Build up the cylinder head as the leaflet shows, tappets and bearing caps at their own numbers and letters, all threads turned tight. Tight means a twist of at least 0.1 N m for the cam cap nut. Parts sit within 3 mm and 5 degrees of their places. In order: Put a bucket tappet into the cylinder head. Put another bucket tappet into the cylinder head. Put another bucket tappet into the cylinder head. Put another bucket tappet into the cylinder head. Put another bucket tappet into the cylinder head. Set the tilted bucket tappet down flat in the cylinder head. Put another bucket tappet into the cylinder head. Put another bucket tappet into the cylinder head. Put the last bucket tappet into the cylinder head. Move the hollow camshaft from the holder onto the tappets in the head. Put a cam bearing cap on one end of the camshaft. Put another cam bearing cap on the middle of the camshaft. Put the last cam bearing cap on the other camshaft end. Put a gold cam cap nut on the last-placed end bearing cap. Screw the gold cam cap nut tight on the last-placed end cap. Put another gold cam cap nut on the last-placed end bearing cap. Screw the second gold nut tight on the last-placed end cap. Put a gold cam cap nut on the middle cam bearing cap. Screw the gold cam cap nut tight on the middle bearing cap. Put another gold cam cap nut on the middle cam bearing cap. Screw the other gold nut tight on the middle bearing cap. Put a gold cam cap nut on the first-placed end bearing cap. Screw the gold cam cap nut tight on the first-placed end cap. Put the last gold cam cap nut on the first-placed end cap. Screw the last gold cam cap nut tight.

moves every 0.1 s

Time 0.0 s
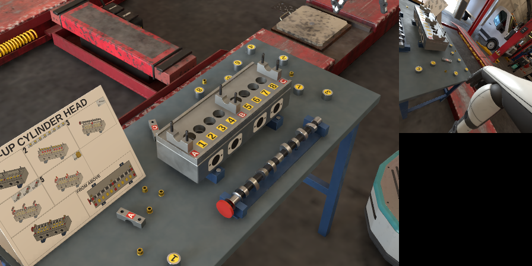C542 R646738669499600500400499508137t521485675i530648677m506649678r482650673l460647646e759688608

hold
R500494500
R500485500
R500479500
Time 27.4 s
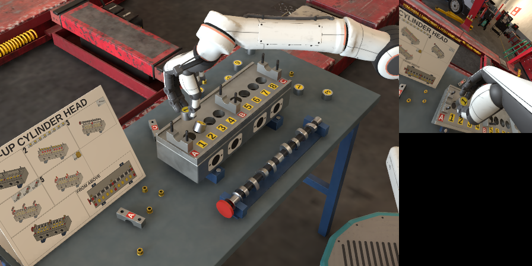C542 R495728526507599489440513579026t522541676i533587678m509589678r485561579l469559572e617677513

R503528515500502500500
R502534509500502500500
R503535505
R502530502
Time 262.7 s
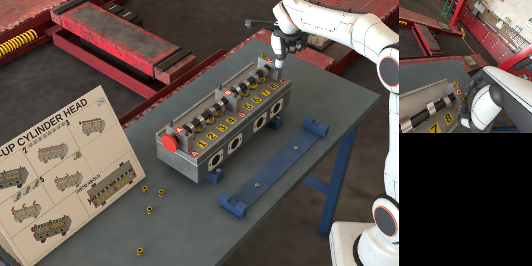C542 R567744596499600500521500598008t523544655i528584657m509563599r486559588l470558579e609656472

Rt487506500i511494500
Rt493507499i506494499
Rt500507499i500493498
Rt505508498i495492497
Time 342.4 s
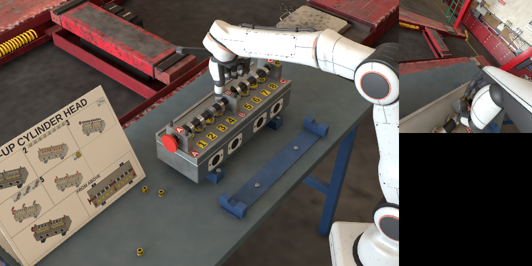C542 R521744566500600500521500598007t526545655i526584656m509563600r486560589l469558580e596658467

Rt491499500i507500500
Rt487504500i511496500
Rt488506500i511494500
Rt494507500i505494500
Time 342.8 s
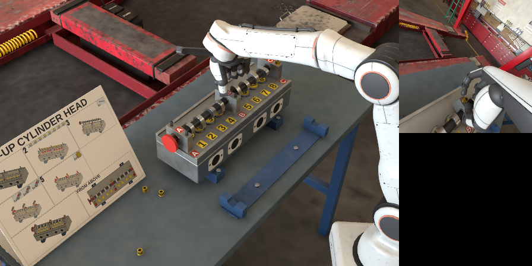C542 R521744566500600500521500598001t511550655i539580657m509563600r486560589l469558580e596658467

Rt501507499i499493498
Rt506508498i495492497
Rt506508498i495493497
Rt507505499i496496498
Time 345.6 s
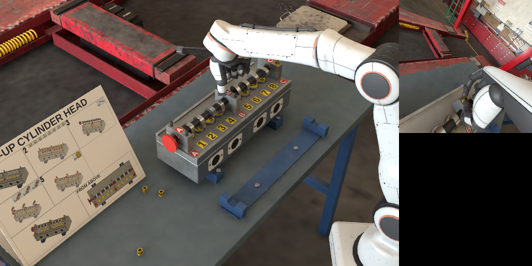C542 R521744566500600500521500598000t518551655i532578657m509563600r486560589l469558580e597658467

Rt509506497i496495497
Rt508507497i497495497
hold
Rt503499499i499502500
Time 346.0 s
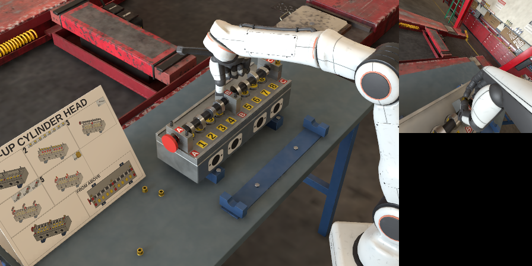C542 R521744566500600500521500598001t525549655i526579656m509563600r486560589l469558580e597658467

Rt502496499i499505500
Rt501495499i499505500
Rt496497500i503503500
Rt490500500i508499500
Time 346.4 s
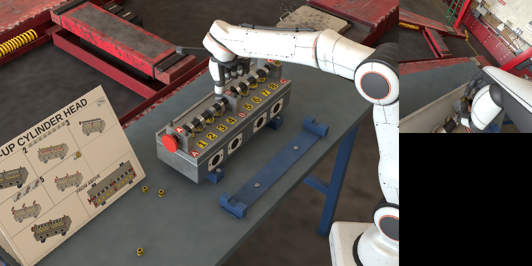C542 R521744566500600500521500598008t523545654i528584656m509563600r486560589l469558580e596658467

Rt487504500i512496500
Rt489506500i510494500
Rt496507500i504494500
Rt502508499i497493498
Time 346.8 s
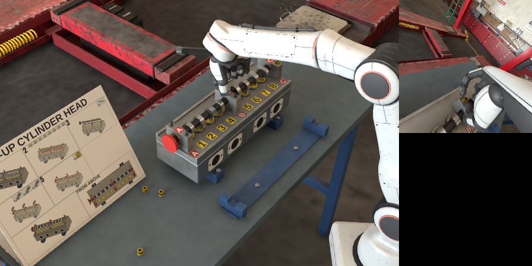C542 R521744566500600500521500598000t512552654i539577656m509563600r486560589l469558580e596658467

Rt506508498i494492497
Rt507506499
Rt507505498
Ri496495497
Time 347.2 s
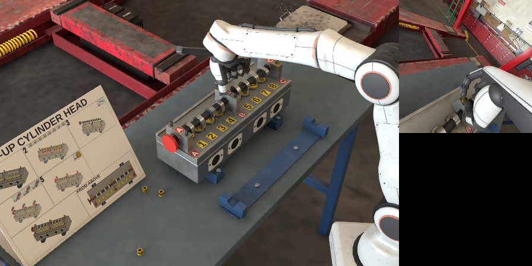C542 R521743566500600500521500598000t514552655i536576657m509563600r486560589l469558580e597658467

Rt507505497i495496497
Rt508505496i495496496
Rt508506496i495495496
Rt508506496i496494496
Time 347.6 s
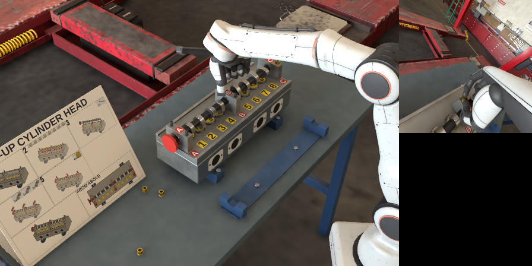C542 R521744566500600500521500598000t521550655i530579657m509563600r486560589l469558580e597658467

Rt507507496i496494496
Rt506507497
Rt503500500i499500500
Rt502497500i500503500
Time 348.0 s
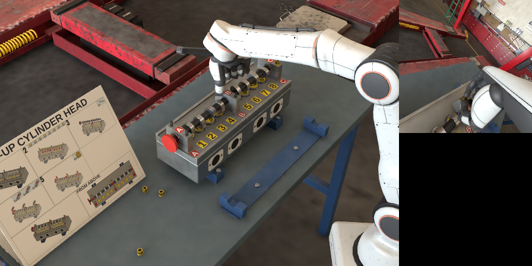C542 R521744566500600500521500598002t525549655i526581657m509563600r486560589l469558580e597658467

Rt501495500i499505500
Rt498496499i501504499
Rt493499500i506501500
Rt488503500i511497500
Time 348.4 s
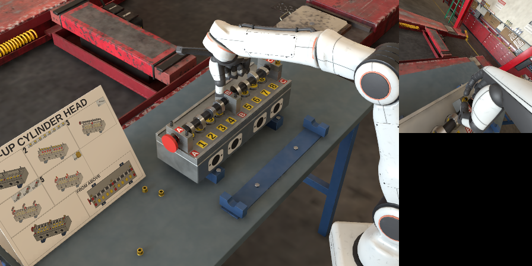C542 R521744566500600500521500598008t521545655i530584657m509563600r486560589l469558580e596658467

Rt487506500i511494500
Rt492506499i506494499
Rt500507499i500493498
Rt505508499i496492498
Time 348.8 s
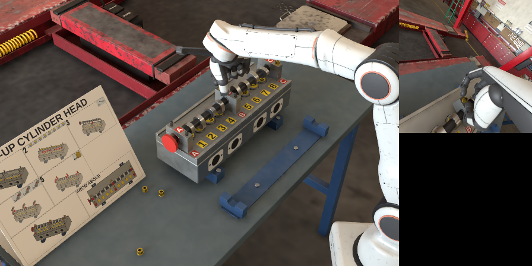C542 R521744566500600500521500598000t511552654i538577656m509563600r486560589l469558580e596658467

Rt507508499i495492498
Rt506505499i496496498
Rt506504499
Rt507504498i496497497
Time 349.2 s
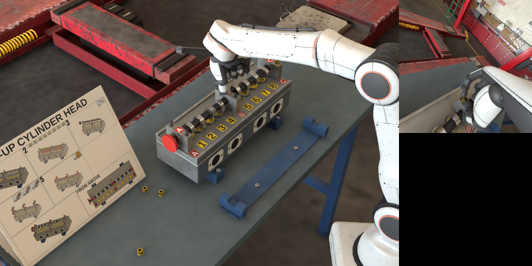C542 R521743566500600500521500598000t514554655i535575656m509563600r486560589l469558580e597658467

Rt508504497i496497497
Rt509504497i495497497
Rt509504497i495496497
Rt509505497i496495497
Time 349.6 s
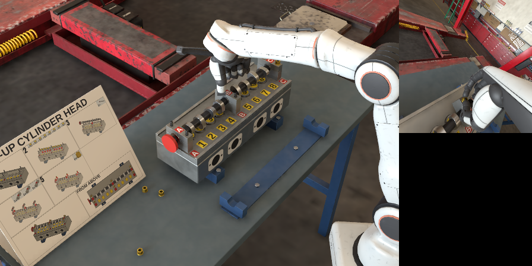C542 R521744566500600500521500598000t521550655i528579657m509563600r486560589l469558580e597658467

Rt508506497
hold
Rt502498500i499503500
Rt501495500i499506500
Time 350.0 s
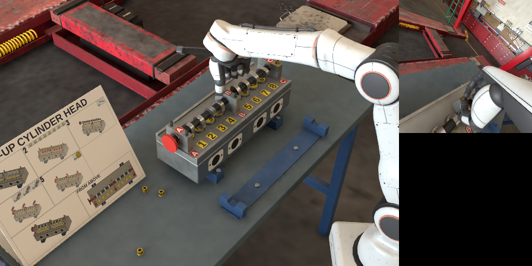C542 R521744566500600500521500598001t525550654i526580657m509563600r486560589l469558580e597658467

Rt500495500
Rt495497500i503502500
Rt490501500i509498500
Rt487505500i512495500
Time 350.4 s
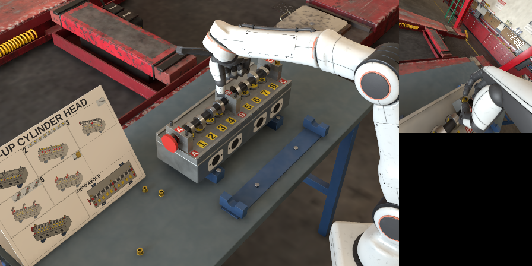C542 R521744566500600500521500598007t520545654i530584657m509563600r486560589l469558580e596658467

Rt490506500i509494500
Rt497506500i503494499
Rt503507499i497493498
Rt506509498i494492497
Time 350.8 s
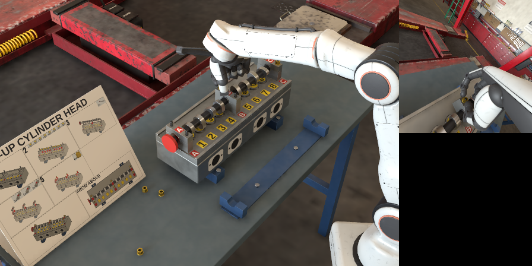C542 R521744566500600500521500598000t513553654i536574655m509563600r486560589l469558580e596658467

Rt507506499
Ri497496498
Rt507505497i497496497
Rt508504497i496497497
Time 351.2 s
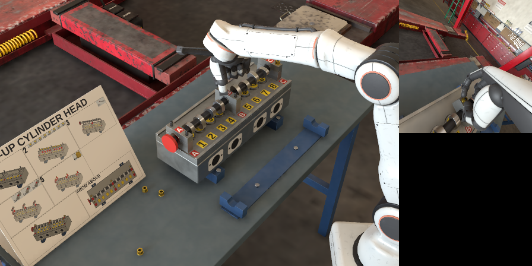C542 R521744566500600500521500598000t515552655i534576656m509563600r486560589l469558580e597658467

Rt508504497i495497497
Rt508505497i495496497
Rt508505497i496495497
Rt508506497i497495497
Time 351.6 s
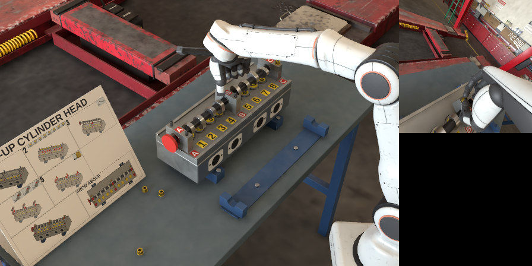C542 R521744566500600500521500598000t522550655i528579657m509563600r486560589l469558580e597658467

Rt507507497
R500500499t503499500i499502500
Rt502496500i499505500
Rt501495500i499505500
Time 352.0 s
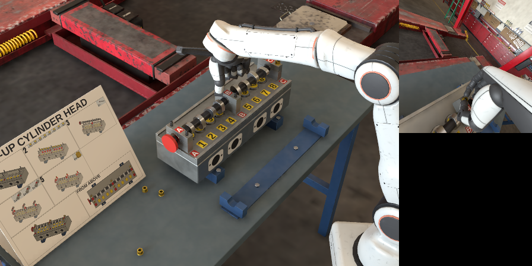C542 R521744566500600500521500598003t526548655i526581657m509563600r486560589l469558580e596658467

Rt497496500i501503500
Rt491499500i507500500
Rt487504500i511497500
Rt488506500i511494500
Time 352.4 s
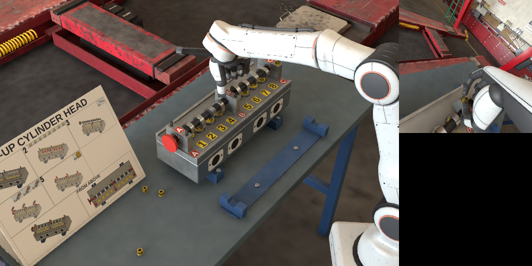C542 R521744566500600500521500598004t514547655i535582657m509563600r486560589l469558580e596658467

Rt494507499i505494499
Rt501507499i499493498
Rt506508498i495492497
Rt507508498i495493497
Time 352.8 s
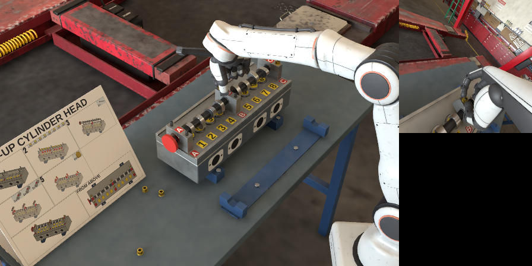C542 R521744566500600500521500598000t513554654i536574655m509563600r486560589l469558580e596658467

Rt507505499
Ri497496498
Rt508504497i496497497
Rt508504497i495497497
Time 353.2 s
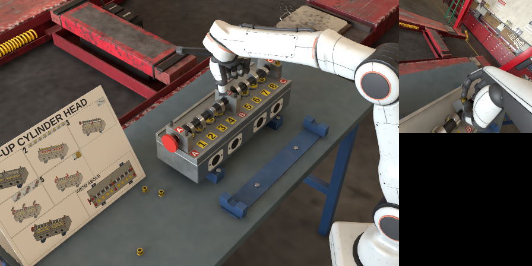C542 R521744566500600500521500598000t515552655i534576656m509563600r486560589l469558580e597658467

Rt509505497i495496497
Rt509506497i496495497
Rt508506496i497495497
Rt507507496
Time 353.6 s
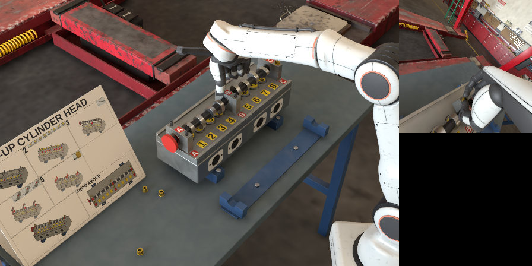C542 R521744566500600500521500598000t524550655i527579657m509563600r486560589l469558580e597658467

hold
Rt502497500i499503500
Rt501494500i498506500
Rt499495500i499505500
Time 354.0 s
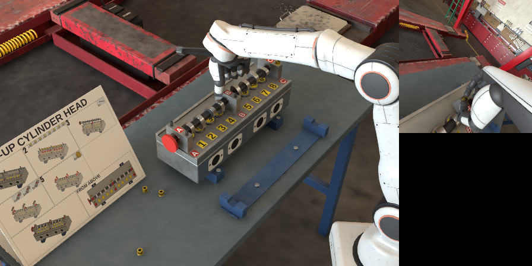C542 R521744566500600500521500598006t526546655i526583656m509563600r486560589l469558580e596658467

Rt494498500i505502500
Rt489502500i510498500
Rt487505500i512495500
Rt491506500i507494500
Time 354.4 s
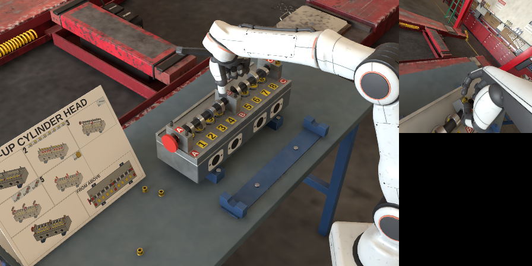C542 R521744566500600500521500598004t514547655i536582657m509563600r486560589l469558580e596658467

Rt498507499i501494499
Rt504508499i496492498
Rt507509498i495492497
Rt507506499
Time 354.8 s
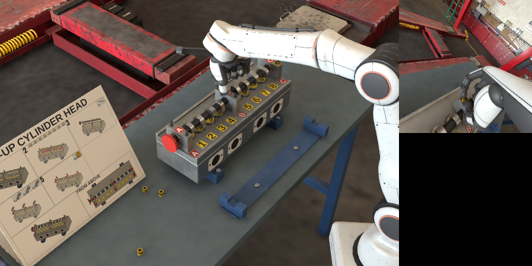C542 R521744566500600500521500598000t512554655i536574656m509563600r486560589l469558580e596658467

Rt507505498i497496497
Rt508504498i496497497
Rt508504497i495497497
Rt509505497i495496497
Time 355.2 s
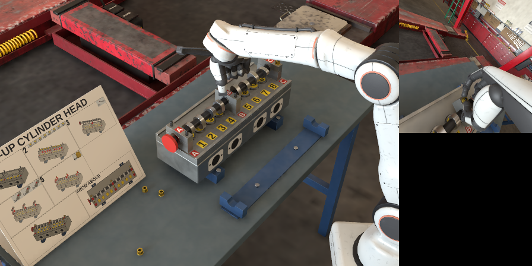C542 R521744566500600500521500598000t517551655i532578657m509563600r486560589l469558580e597658467

Rt509505497i496496497
Rt508506497i496495497
Rt507506497
Rt506507497
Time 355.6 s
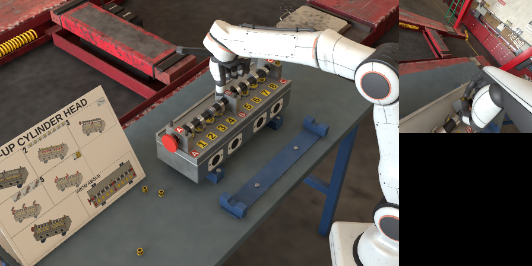C542 R521744566500600500521500598000t523550655i527579657m509563600r486560589l469558580e597658467

Rt503498500i499502500
Rt502495500i499505500
Rt501495499i499505499
Rt496497499i502503499
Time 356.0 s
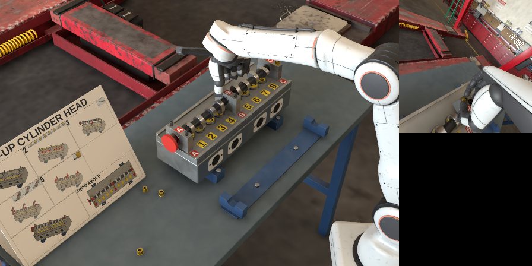C542 R521744566500600500521500598006t526546655i526583656m509563600r486560589l469558580e596658467

Rt490500500i508500500
Rt487504500i512496500
Rt489506500i510494500
Rt496507500i504494500
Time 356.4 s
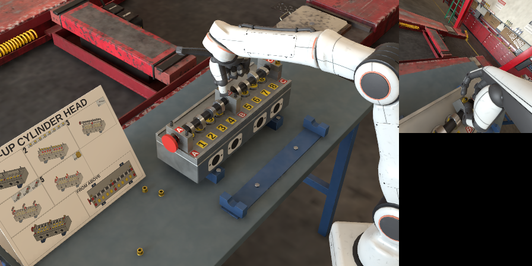C542 R521744566500600500521500598000t511550654i539579656m509563600r486560589l469558580e596658467

Rt502508499i498493498
Rt506508498i495492497
Rt507506499i495494498
hold
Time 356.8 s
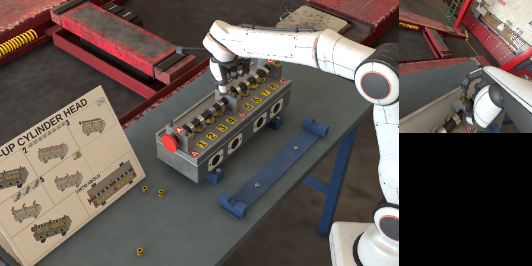C542 R521744566500600500521500598000t513553655i535575656m509563600r486560589l469558580e596658467

Rt507504498
Rt507504497i496496497
Rt508504497i495497497
Rt509505497i495497497
